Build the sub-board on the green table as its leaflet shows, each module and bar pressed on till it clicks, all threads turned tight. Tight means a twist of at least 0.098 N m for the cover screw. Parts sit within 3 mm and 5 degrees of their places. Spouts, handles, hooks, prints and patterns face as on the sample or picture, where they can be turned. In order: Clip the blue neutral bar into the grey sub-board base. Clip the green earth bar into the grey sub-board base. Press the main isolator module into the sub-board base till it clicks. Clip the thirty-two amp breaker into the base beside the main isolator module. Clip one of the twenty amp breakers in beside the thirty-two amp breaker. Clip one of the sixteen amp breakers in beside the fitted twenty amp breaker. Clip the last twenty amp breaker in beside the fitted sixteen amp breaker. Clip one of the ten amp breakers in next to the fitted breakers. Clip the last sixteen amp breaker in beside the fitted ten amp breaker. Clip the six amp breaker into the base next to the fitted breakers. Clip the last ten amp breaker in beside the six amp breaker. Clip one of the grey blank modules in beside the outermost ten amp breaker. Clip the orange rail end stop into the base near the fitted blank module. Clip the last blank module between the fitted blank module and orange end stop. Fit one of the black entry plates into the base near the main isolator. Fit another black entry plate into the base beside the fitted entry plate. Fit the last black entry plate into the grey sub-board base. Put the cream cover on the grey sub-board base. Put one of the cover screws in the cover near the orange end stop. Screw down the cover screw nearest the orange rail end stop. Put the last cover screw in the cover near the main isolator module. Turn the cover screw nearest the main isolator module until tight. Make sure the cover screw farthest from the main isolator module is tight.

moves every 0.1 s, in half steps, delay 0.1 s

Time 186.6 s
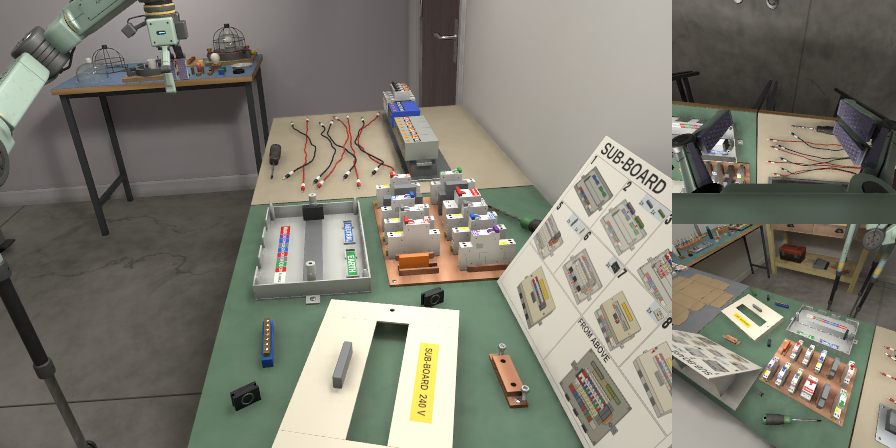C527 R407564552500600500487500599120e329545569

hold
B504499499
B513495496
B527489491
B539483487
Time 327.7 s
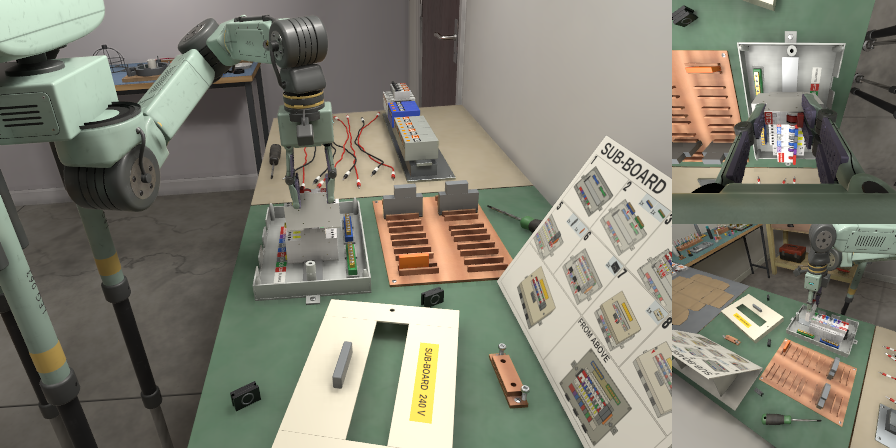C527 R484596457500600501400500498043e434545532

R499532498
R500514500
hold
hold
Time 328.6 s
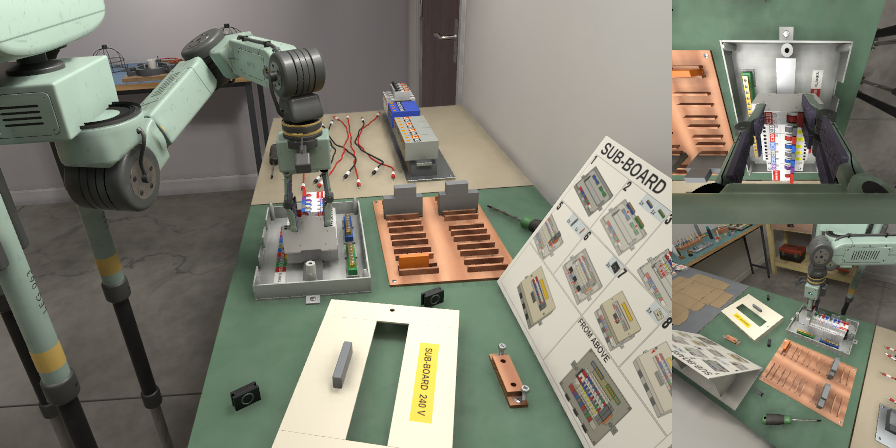C527 R483603457500600500400500498043e434548533

R500522503
R501524502
R501522502
R501520502
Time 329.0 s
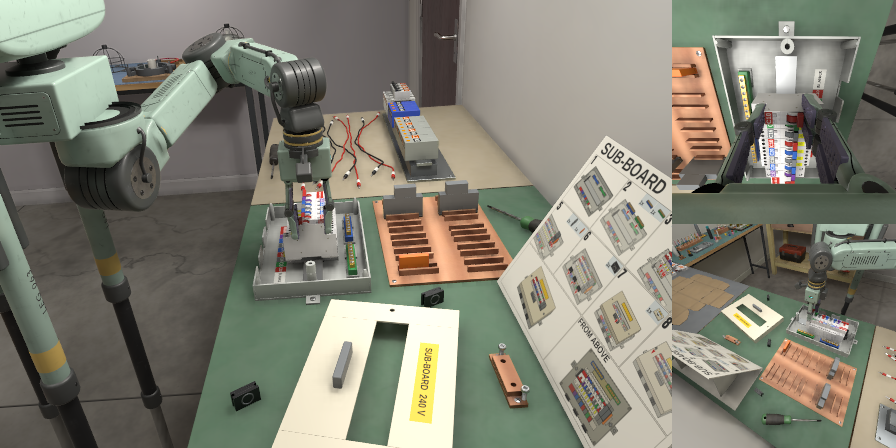C527 R483608458500600500400500498043e435551534

R501518502
R500516500
R500516500
R500520500
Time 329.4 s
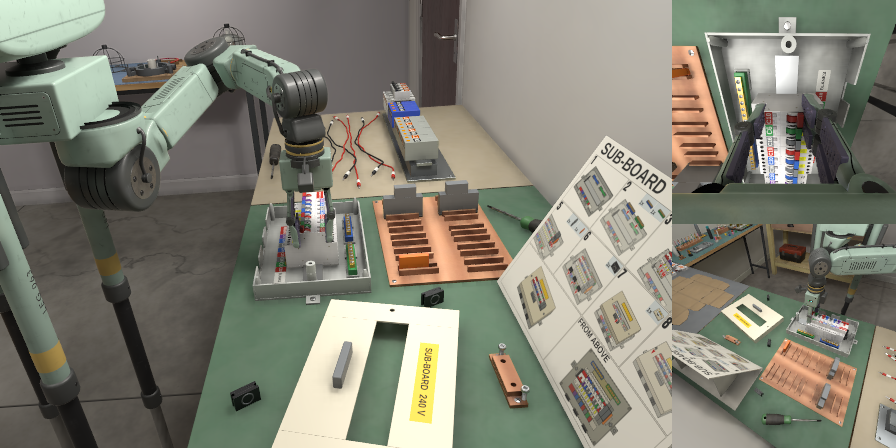C527 R483611458500600500400500498043e435552534

R500528500
R500532500e500508503
R500538500e500510503
R500542500
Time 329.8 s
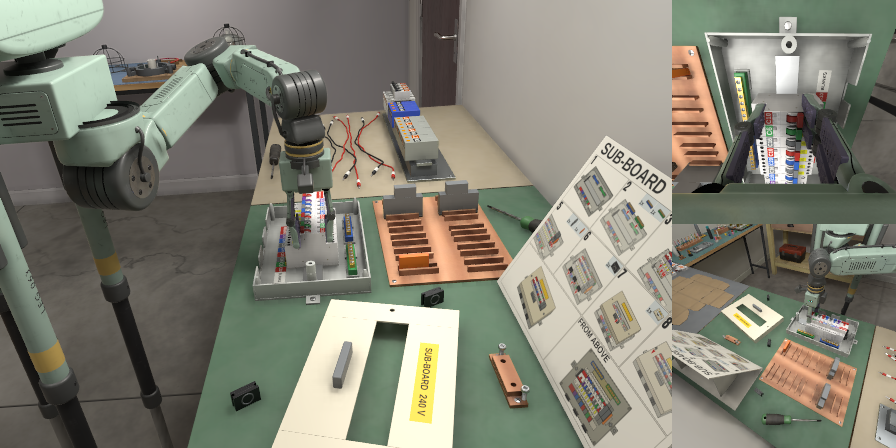C527 R484612458501600501400501498044e435551534

hold
R503502500
hold
hold
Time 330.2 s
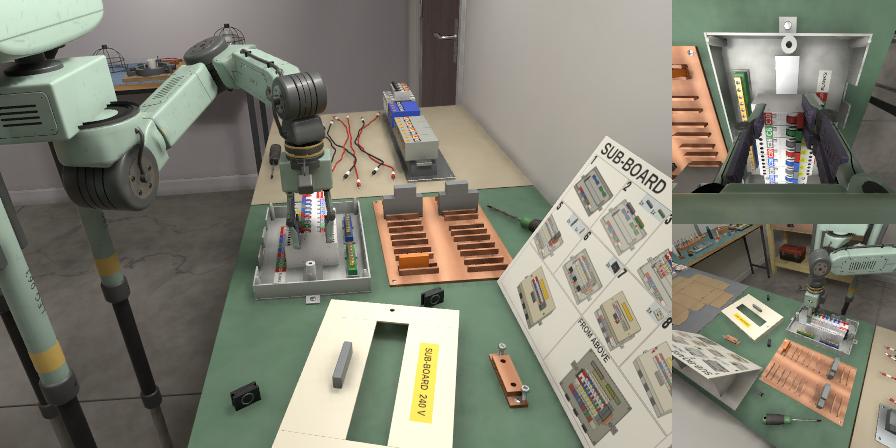C527 R484612458500600500400500498044e435552534

hold
hold
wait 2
R503506500
R503508500500500500507
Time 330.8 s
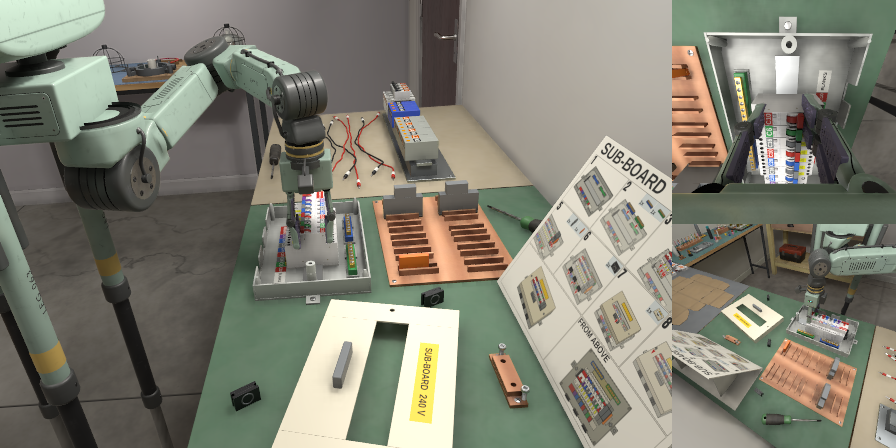C527 R484612458500600500400500498044e435552534

R503504500
R503500500
hold
R503498500
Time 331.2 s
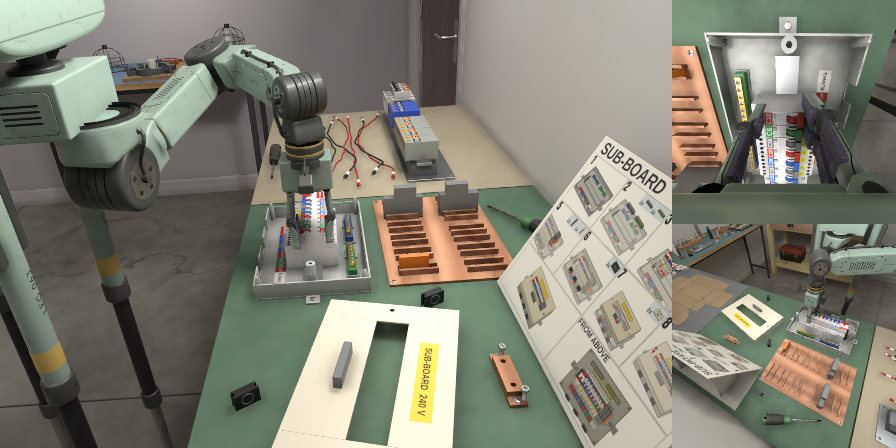C527 R484612458500600500400500498044e435552534

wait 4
R503500500500500500518
hold
hold
hold
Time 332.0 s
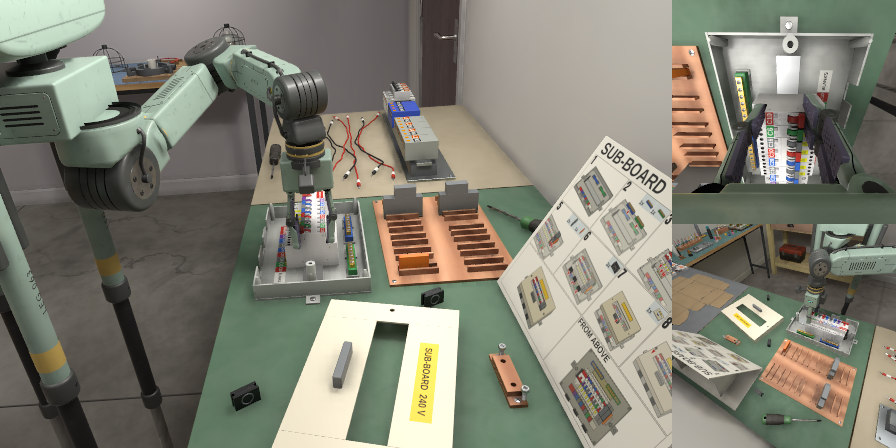C527 R484612458500600500400500498054e435552534

hold
hold
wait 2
R500484500
R501466502
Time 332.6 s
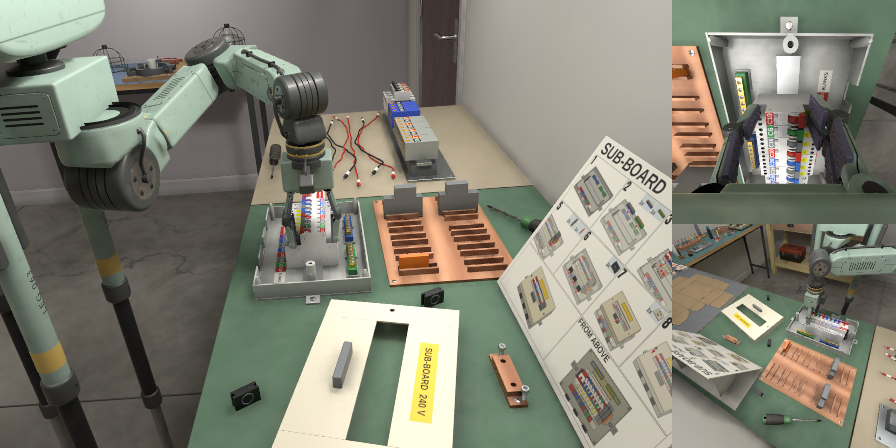C527 R484612458500600500400500498062e435551534

R514444509
R534434521
R563440538
R589456553e518490490
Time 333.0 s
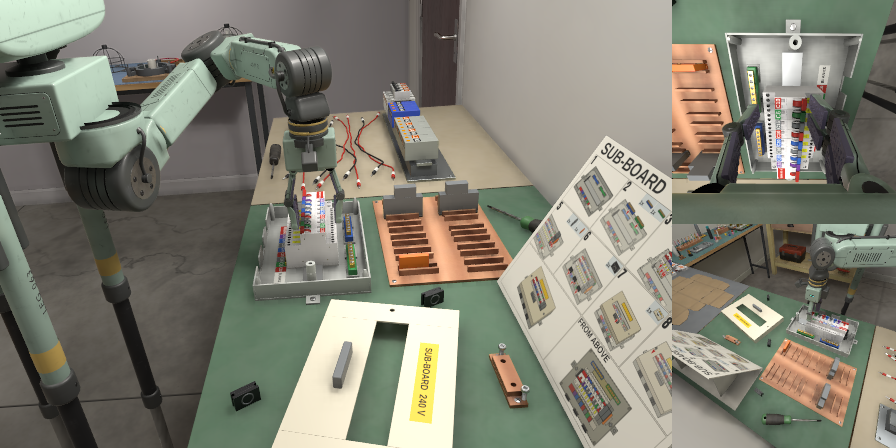C527 R489600461500600500400500498062e435548533

R603470564e529498488
R605482565500500500500e536504487
R607492565e542508484
R609498567e547508481
